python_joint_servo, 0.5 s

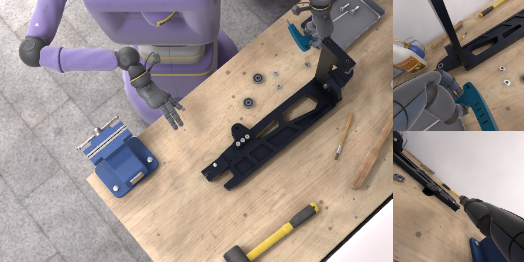R joints 100 18 -88 109 -143 62 -111, 542 70 64, 29 22 -93, 76 54 36, 27, tips 51 88 63, 26 131 84, 7 131 84. L joints 123 116 -83 128 88 -100 59, 302 507 89, -12 -35 -93, -68 -65 33, 11, tips 17 -24 105, 26 -51 106, 7 -51 106. Torso joints 241. Camera 1175 323 1672, -33 -9 -94, -4 100 -8
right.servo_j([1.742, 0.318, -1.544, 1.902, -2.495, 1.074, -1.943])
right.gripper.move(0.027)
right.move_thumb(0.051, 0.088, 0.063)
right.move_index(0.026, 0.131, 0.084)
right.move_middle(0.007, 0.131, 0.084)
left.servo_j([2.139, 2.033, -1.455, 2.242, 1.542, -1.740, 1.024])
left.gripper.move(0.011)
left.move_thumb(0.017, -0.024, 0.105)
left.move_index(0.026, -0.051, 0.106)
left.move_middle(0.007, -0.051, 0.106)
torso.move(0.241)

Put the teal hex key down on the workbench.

right.move_thumb(0.051, 0.089, 0.063)
left.servo_j([2.051, 1.834, -1.471, 2.337, 1.457, -1.801, 1.265])
left.gripper.move(0.000)
left.move_thumb(0.021, -0.061, 0.086)
left.move_index(0.026, -0.027, 0.092)
left.move_middle(0.007, -0.035, 0.097)
